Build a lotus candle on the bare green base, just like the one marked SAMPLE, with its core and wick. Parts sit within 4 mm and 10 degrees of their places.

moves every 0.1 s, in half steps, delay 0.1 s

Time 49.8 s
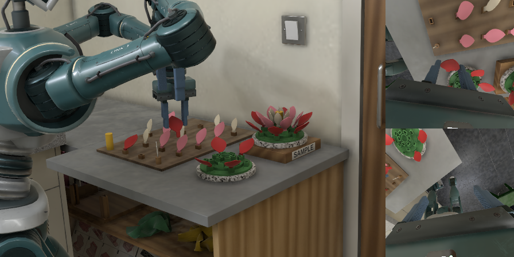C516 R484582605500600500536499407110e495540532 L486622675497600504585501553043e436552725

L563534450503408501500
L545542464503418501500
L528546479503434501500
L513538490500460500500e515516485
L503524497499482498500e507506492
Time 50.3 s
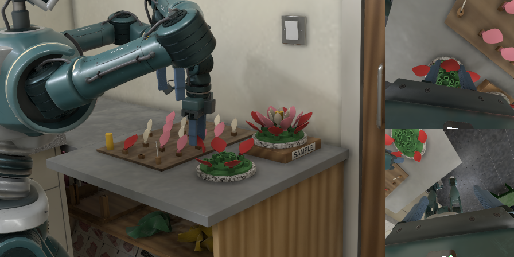C516 R484582605500600500536499407110e495540532 L496632667492600502534500594043e447558714

L500512500
hold
hold
hold
L498504501
L498510501
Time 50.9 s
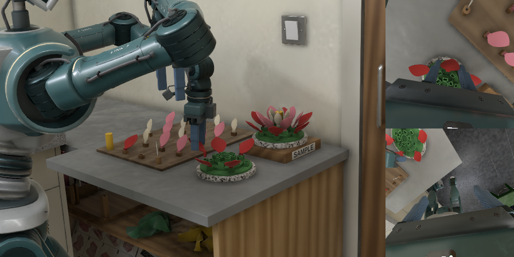C516 R484582605500600500536499407110e495540532 L496634667493600502532500595043e447558714

L498516501
L500518500
L500516500
L500514500
hold
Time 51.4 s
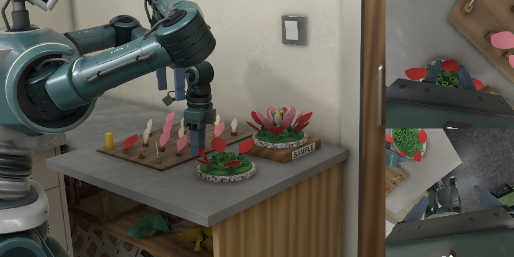C516 R484582605500600500536499407110e495540532 L496638667493600502532500595043e448560714

hold
hold
L500500500500500500510
L500500500500500500507
hold
hold
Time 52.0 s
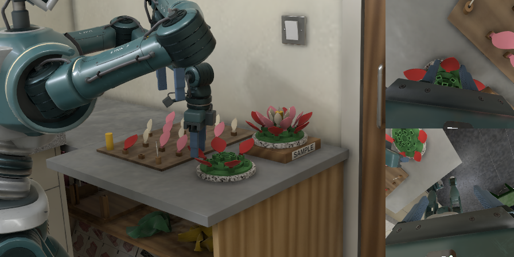C516 R484582605500600500536499407110e495540532 L496638667493600502532500595050e448560714

L500492500
L500478500
L495454504500510500500
L484430514501526502500
L462420532501550502500
